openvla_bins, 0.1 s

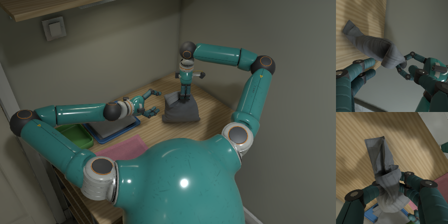R 73 -75 1284, -3 74 68, 4 68 -73, 2, tips 0 -9 143, 12 10 145, -12 10 145. L -50 -45 1237, 71 -19 68, 21 -86 -46, 61, tips 0 40 145, 12 -39 146, -12 -39 147. Base. Camera 1820, 4 -74 -67

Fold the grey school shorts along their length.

128 127 128 128 128 128 0 128 128 128 128 128 128 128 128 128 130 129 127 132 131 132 125 128 128 128 128 128 128 128 128 128 128 128 128
